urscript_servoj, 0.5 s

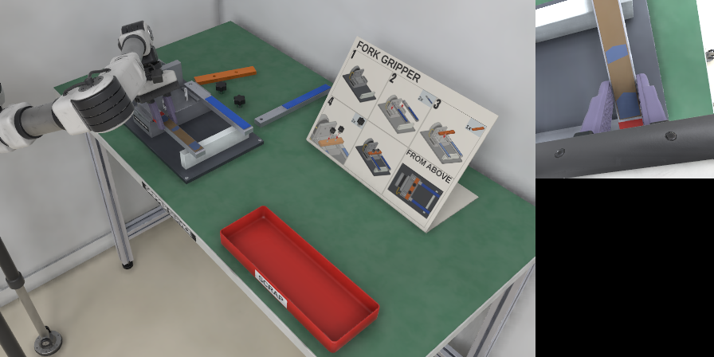R joints 47 114 -88 122 -81 100 147, 648 29 71, 12 -40 -91, -96 -29 0, 28. Torso joints 592. Base. Camera 438 -1140 949, 28 68 -68, 92 -38 0
servoj([0.8167, 1.9956, -1.5340, 2.1335, -1.4192, 1.7422, 2.5628])
rq_move(191)
set_torso([0.592])
set_base([0.000, 0.000, 0.0000])

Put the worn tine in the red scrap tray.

servoj([1.1446, 1.8960, -1.3286, 2.2053, -1.4983, 1.6020, 2.3687])
rq_move(254)
set_torso([0.594])
